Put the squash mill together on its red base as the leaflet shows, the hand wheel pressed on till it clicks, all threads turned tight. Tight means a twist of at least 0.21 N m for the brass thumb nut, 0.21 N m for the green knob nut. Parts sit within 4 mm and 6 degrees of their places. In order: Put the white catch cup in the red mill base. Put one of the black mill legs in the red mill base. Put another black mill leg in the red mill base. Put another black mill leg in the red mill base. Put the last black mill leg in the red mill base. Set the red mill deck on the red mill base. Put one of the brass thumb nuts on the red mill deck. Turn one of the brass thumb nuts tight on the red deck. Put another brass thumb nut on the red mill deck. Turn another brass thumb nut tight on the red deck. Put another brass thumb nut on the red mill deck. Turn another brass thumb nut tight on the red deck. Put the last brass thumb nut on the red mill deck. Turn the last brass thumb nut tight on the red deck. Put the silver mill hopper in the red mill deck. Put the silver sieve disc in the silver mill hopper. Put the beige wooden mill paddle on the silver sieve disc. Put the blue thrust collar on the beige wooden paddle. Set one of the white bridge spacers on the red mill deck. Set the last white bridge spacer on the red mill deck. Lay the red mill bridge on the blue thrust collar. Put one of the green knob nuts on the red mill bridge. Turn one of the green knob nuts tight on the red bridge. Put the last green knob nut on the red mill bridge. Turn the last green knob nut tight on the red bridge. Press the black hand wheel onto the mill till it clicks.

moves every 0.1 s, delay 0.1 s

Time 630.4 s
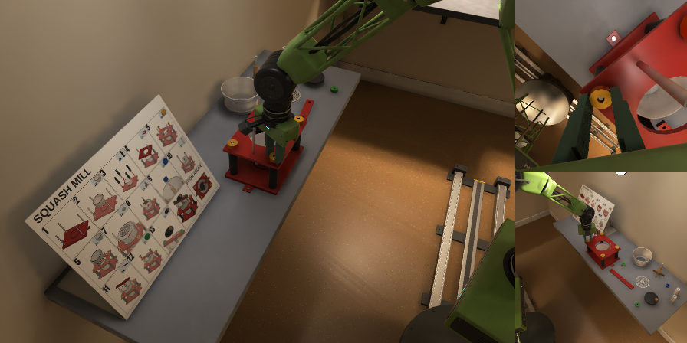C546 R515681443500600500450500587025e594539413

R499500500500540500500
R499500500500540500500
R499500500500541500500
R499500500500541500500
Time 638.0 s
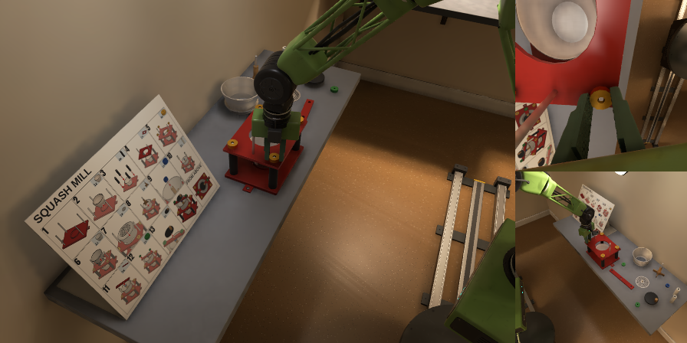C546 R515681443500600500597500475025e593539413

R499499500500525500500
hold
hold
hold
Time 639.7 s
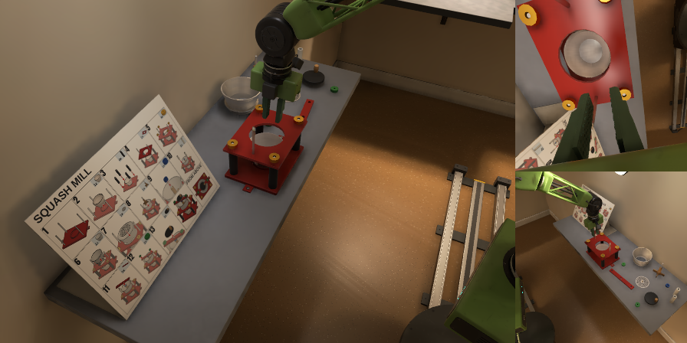C546 R512658463494600502592507461023e605534419

R493488551502494505500
R493499551502494505500
R493511551502495505500
R493518550502495505500
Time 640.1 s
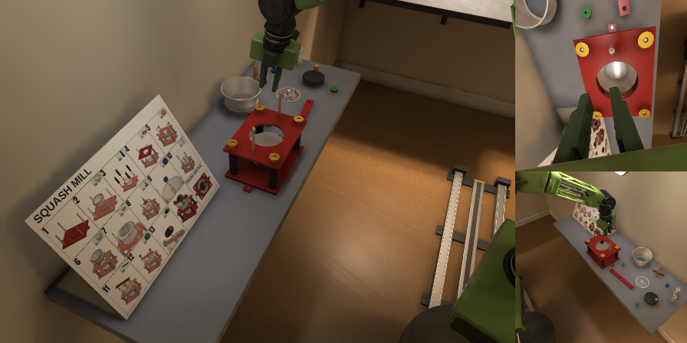C546 R509654485487599504594514469023e603538430

R494522548502495505500
R494526547502495505500
R494527545502495505500
R494528544502495505500
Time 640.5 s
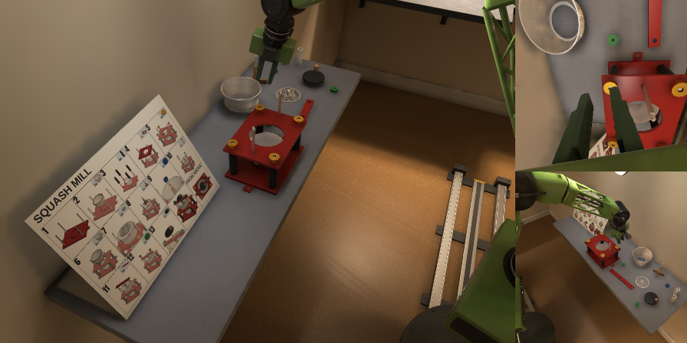C546 R507665506479598504595521477023e598546444

R494529544501495505500
R494529543501496504500
R495528541501496504500
R495523534501496504500
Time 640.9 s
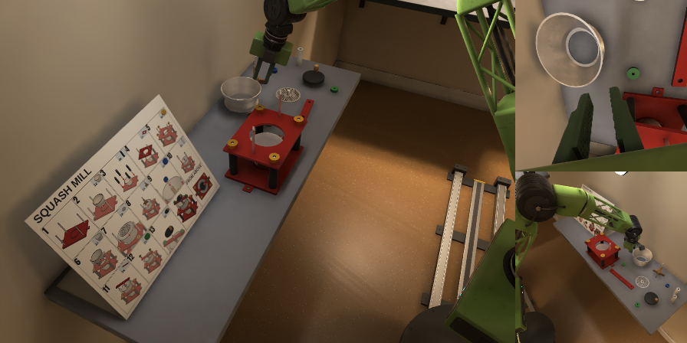C546 R504677525473596504595528484023e593556458

R497516523501498503500
R498508512501499502500
hold
R500501501
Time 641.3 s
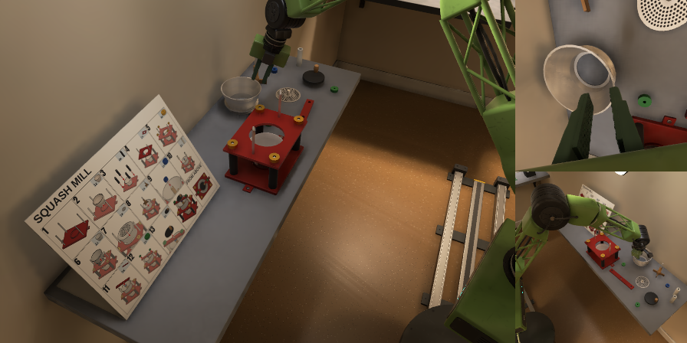C546 R503683534469595504594531488023e592560464

hold
hold
R500510499
R500520499
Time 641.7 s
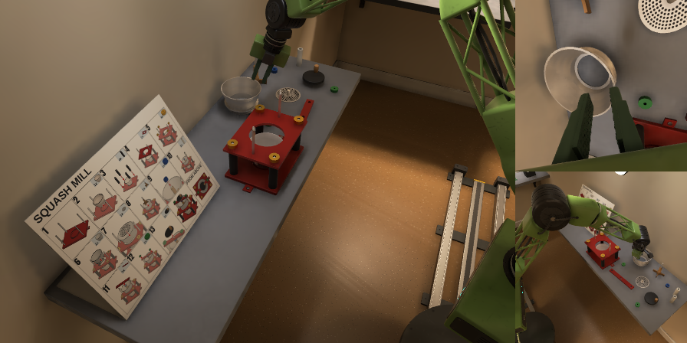C546 R503685534469595504594532488023e592561464

R500528500
R501528500
R501523500
R500516500
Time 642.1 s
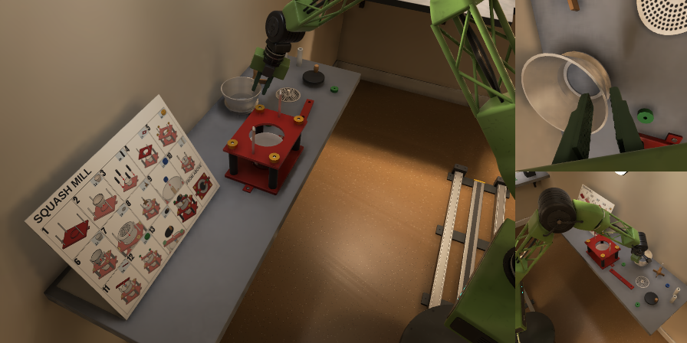C546 R503696534469595504594531488023e588565468

R500507500
hold
hold
R500500500500500499476
hold
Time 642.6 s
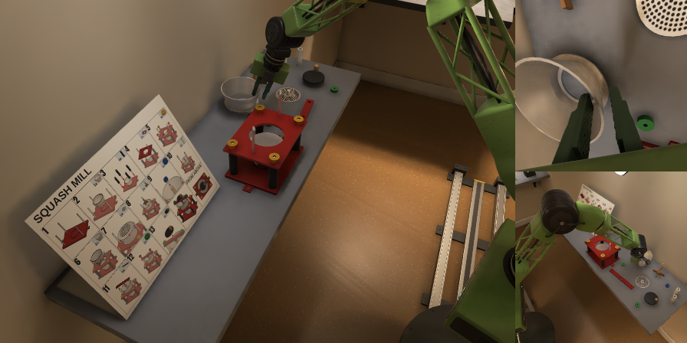C546 R503698534469595504594531488023e587566468

hold
hold
hold
hold
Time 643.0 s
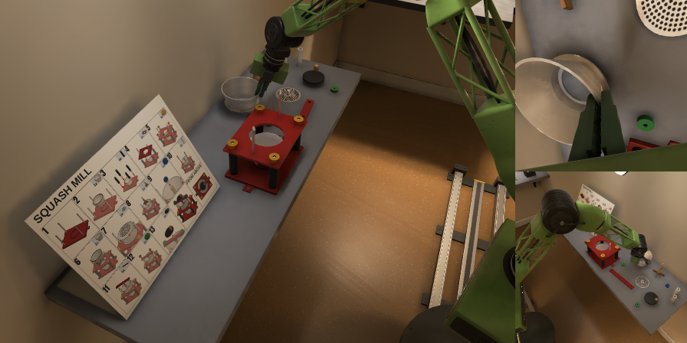C546 R503698534469595504594531488004e587566468

R500500500500500500500
hold
hold
R500490499
R501479498
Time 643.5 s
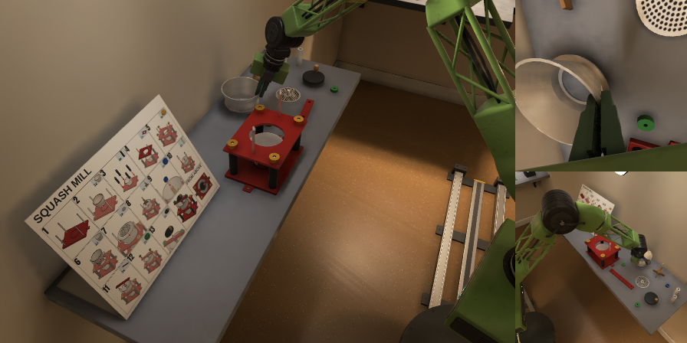C546 R503697534470595504594531487004e588566468

R503467491
R505460484
R507456476
R509457472
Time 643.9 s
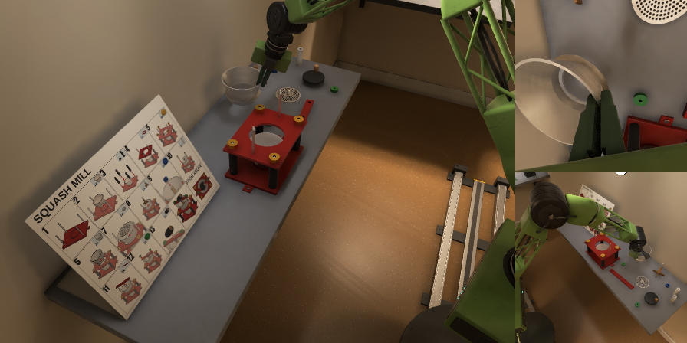C546 R505681527470595504594531488004e594556459

R509459470
R509460468
R509460467
R510462467
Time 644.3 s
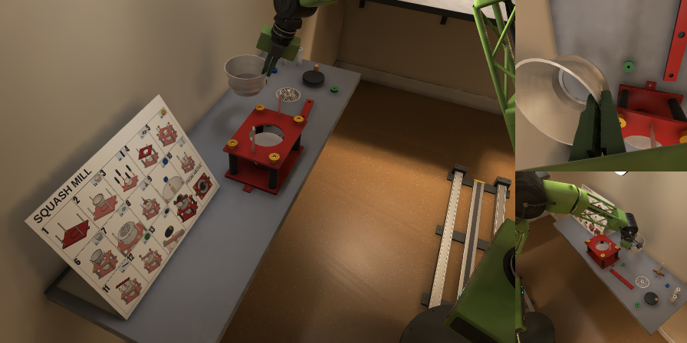C546 R509663513470595504594531488004e603544445

R511464465
R511466463
R512468461
R512473458
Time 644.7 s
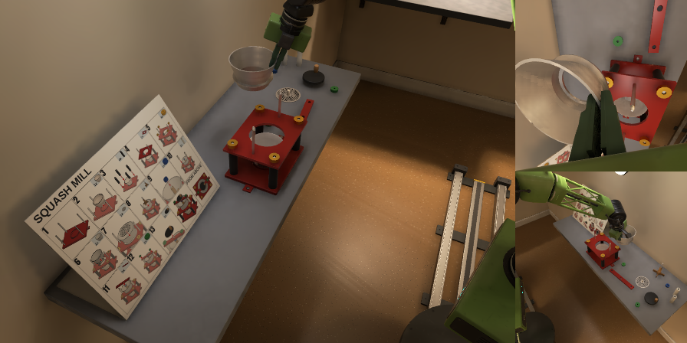C546 R514648497470595504594531488004e614534431

R513482455
R514491454
R514504454
R513517457
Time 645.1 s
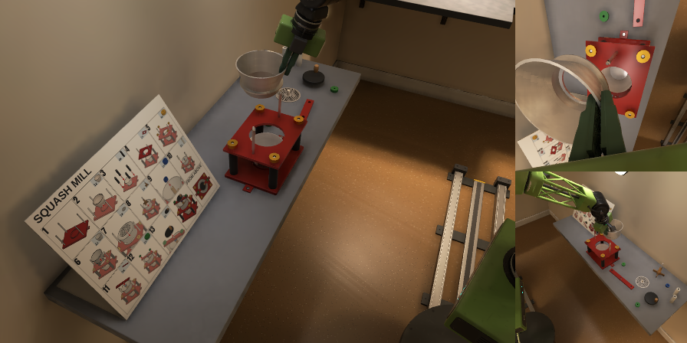C546 R520645477470595504594531488004e622527418

R509530468499499500500
R506535480
R503531491
R501519496
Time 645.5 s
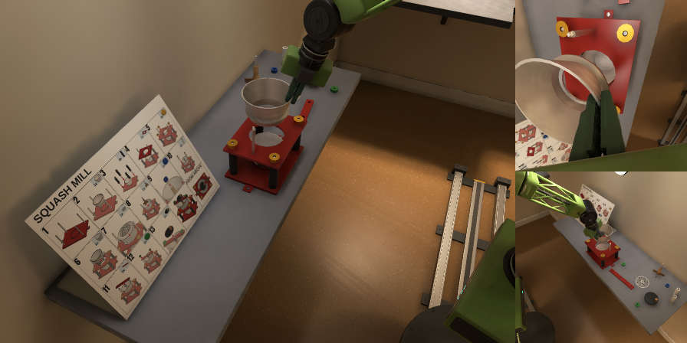C546 R523658467470595503595530488004e620528417

R500508499
hold
hold
hold
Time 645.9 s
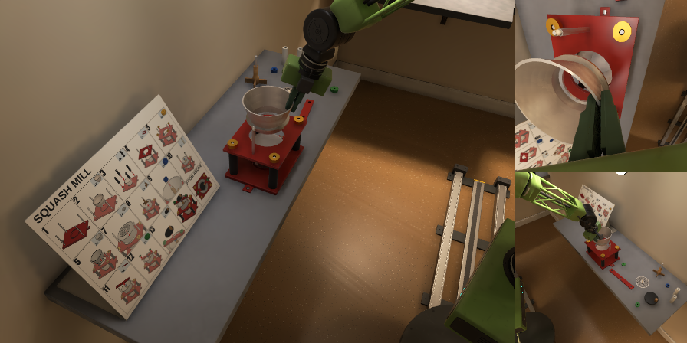C546 R523661467470595503595530488004e619528417

R499508501500500501500
R499516501501500502500
R499521501
R500518500
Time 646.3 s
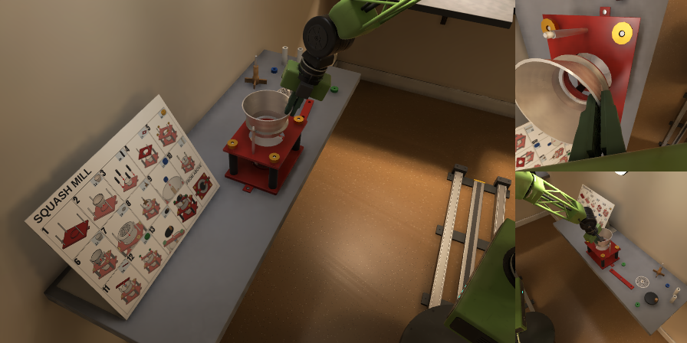C546 R523667467469595504594532488004e616530419

R500515500500500501500
R500511500
R500509500
R500509500
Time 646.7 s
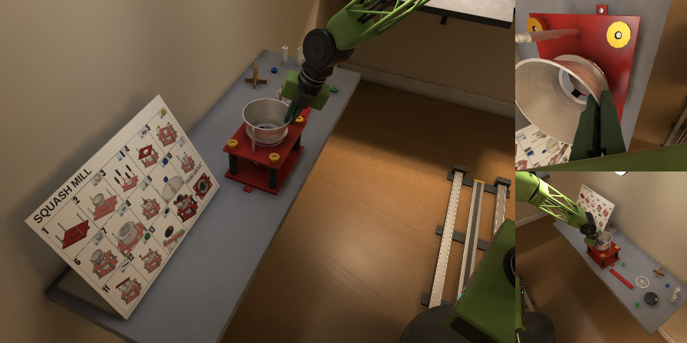C546 R523673467468595504594532488004e613531421

R500508500
R500507500
R500504500
hold
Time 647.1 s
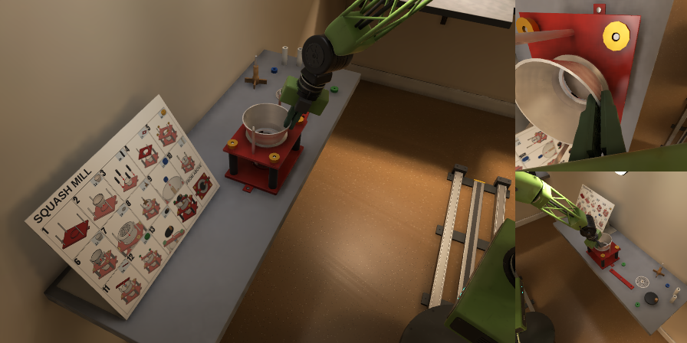C546 R523676467468595504594532488004e611532422

hold
hold
R499501500500500500518
hold
hold
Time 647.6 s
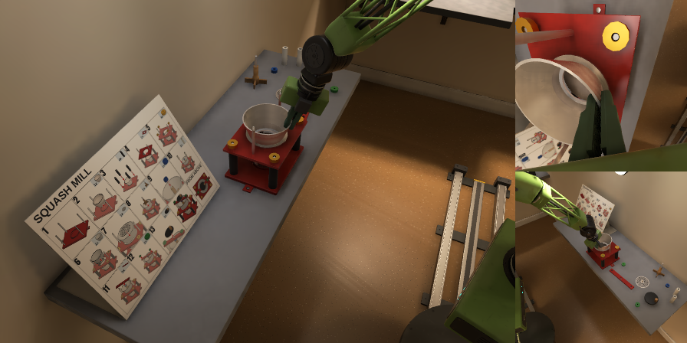C546 R523676467468595504594532488013e611533422

hold
R500494500
R500485500
R503477504500499500500
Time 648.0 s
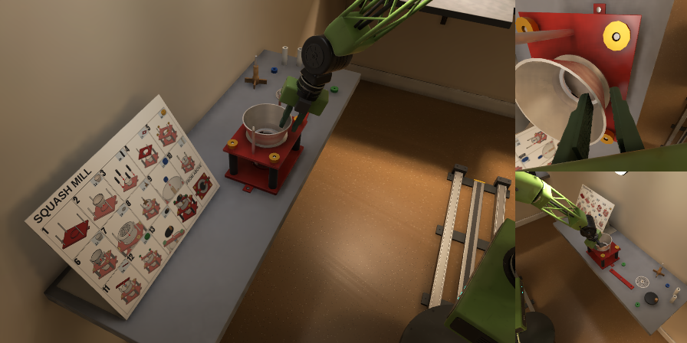C546 R522674467468595504594532488024e612532421

R506472510500498499500
R512475522499497497500
R519484535499495495500
R523494544500493494500
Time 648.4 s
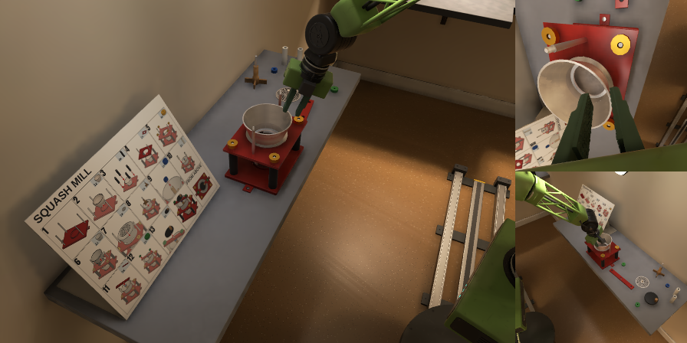C546 R526663474471596502595529492024e619530423

R523500546500492494500
R520506547500492494500
R515511549500493494500
R510514549501493494500
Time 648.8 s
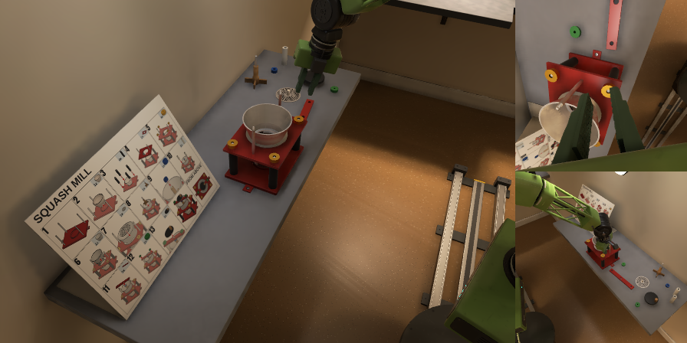C546 R536664495479598499598521503024e617534435

R505519549501493494500
R501523547501494495500
R497524546501494496500
R494525545502494496500
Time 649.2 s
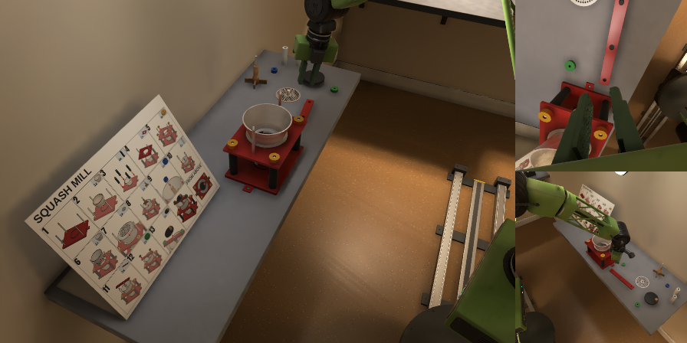C546 R538673516488599498598513513024e610544452

R492528544502495496500
R491528543501495496500
R490528542501495496500
R489528541502496496500
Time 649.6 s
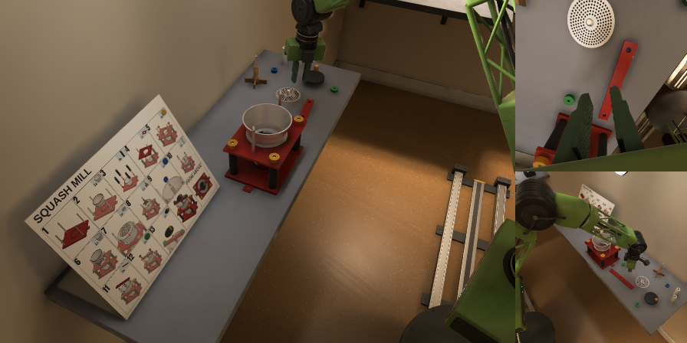C546 R535685535494600498597506522024e600557467

R490527539502496497500
R492522533501496498500
R495515523501497498500
R497508512
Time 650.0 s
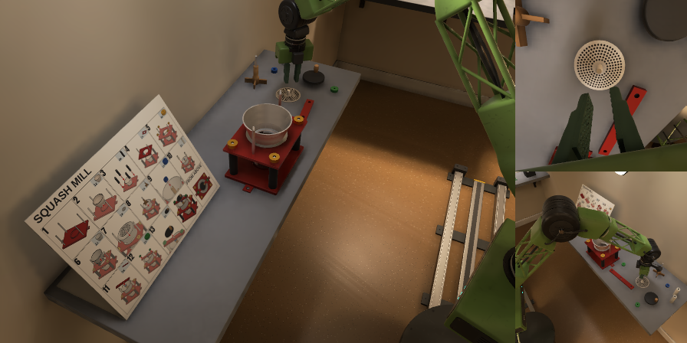C546 R531695551499600499596501527024e594569478

R498503504
hold
hold
hold
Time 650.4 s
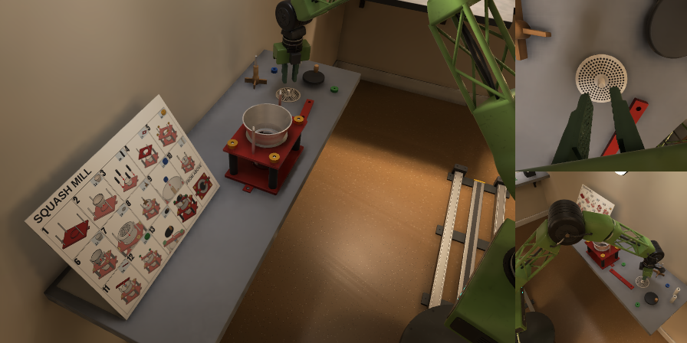C546 R530697553499600500596501528024e593570479

R500508500
R500517500
R500524500
R500525500
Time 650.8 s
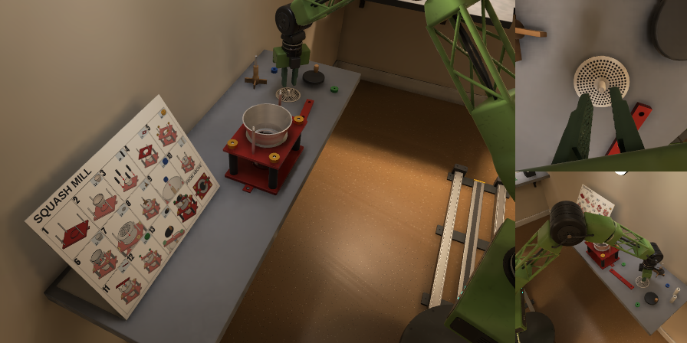C546 R530703553499600500596501528024e592573481

R500521500
R500514500500500499500
hold
R500502500
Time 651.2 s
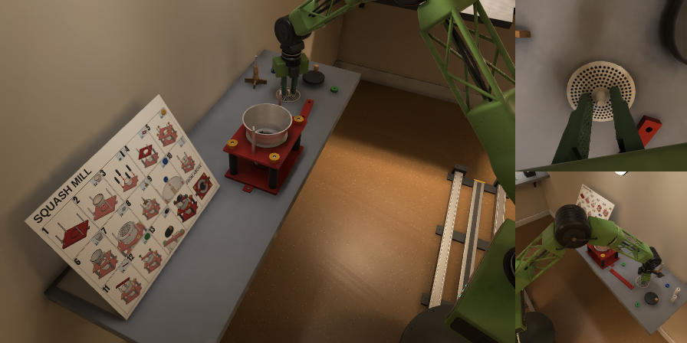C546 R530709553500600500596500528024e590576483

hold
R500500500500500500476
hold
hold
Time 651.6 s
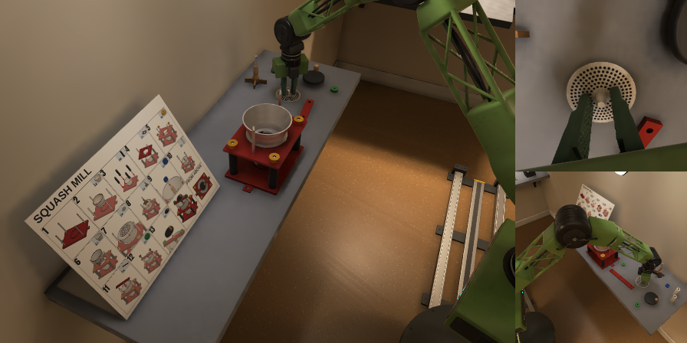C546 R530709553500600500596500528017e590576483

hold
hold
hold
hold
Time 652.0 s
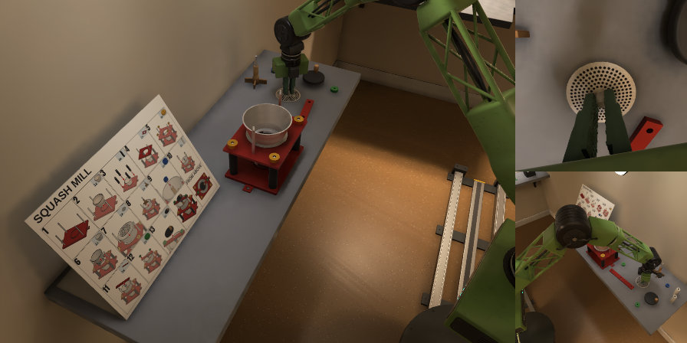C546 R530709553500600500596500528011e590576483

hold
R500490499
R500479497
R502468488
R503462479
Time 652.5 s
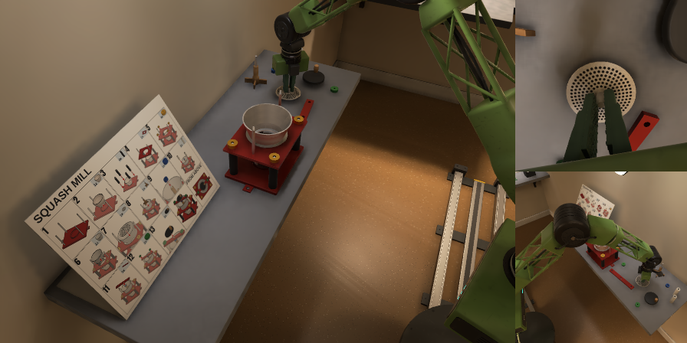C546 R530703552500600500596500528011e592571479

R504459470500499500500
R504461466
R504463463
R503463462
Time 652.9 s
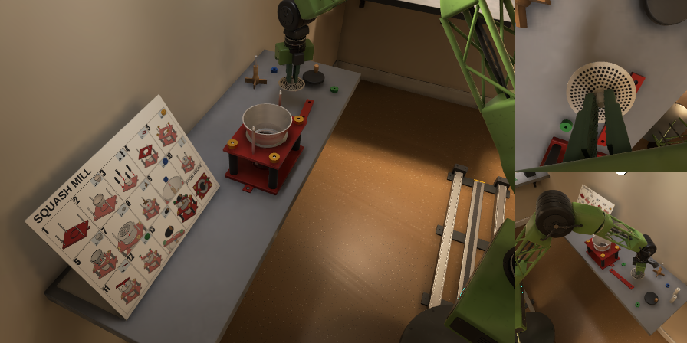C546 R532686538500600500596500529011e598557465

R502464462
R501465461500499500500
R500466460
R498467460
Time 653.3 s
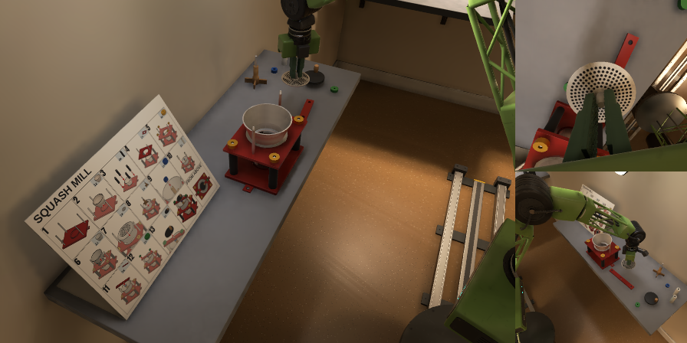C546 R533671521500600501595500530011e604546450

R496469459
R494471458499499500500
R490474456
R486478456
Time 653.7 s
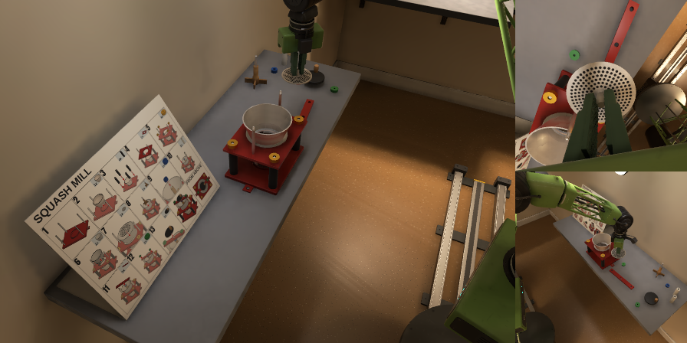C546 R530658503500600500595500531011e609538436

R480484456500499500500
R475491456
R471500457
R471508460499499500500
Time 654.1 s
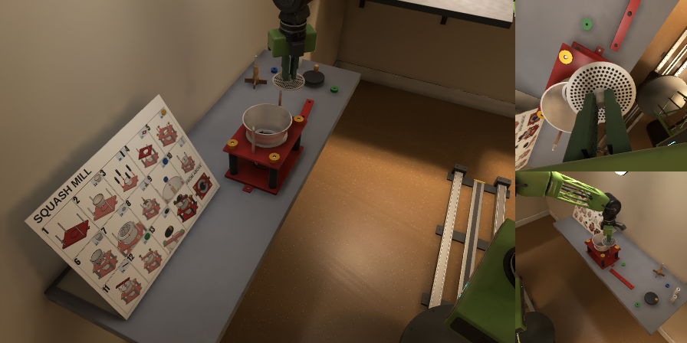C546 R521652483500600501595500532011e606536426

R474518466
R479525473
R488524484500500500500
R496519493
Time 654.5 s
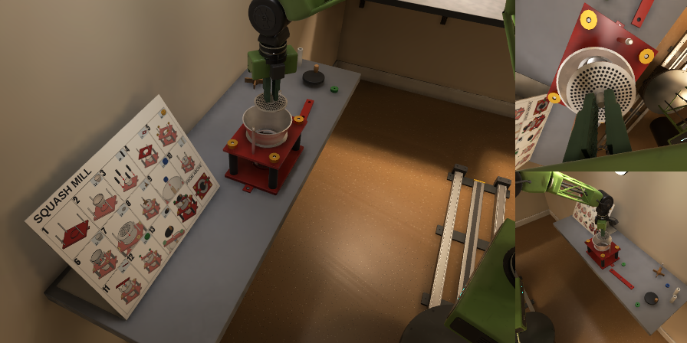C546 R511660470500600500595500532011e598539423

R500510498
R500502500
hold
hold
R500510500
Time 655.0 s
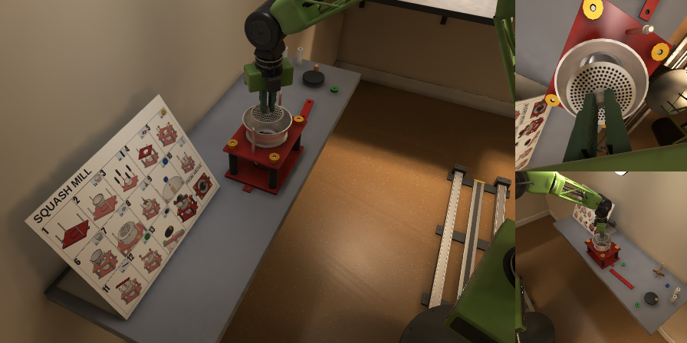C546 R510664469500600500595500532011e597539423

R500521500
R500530501
R500533500
R500529500
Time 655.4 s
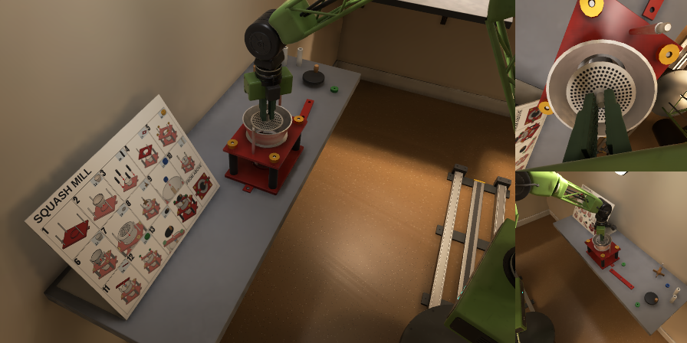C546 R510674469500600500595500532011e592543426

R500520500
R501513500
R500512500
R500510500
